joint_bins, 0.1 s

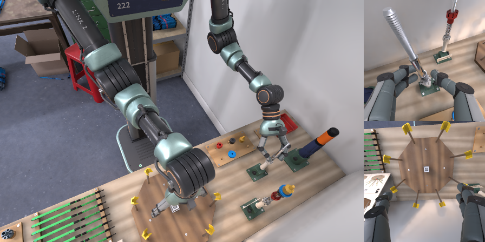R joints 41 -15 61 -11 -103 -83, 611 -110 1038, 0 0 -100, 0 100 0, 126, tips 0 -75 146, 12 74 147, -12 74 147. L joints 3 15 88 26 -45 62, 606 301 955, 73 -13 -68, -32 -93 -17, 24, tips 0 21 145, 12 -19 146, -12 -21 147. Torso joints 897. Base. Camera 709 -212 1633, -47 32 -82, 44 89 9

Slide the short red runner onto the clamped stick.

128 128 128 128 128 128 255 128 128 128 128 128 128 128 128 128 128 128 128 128 128 128 54 128 128 128 128 128 128 128 128 128 128 128 128 128
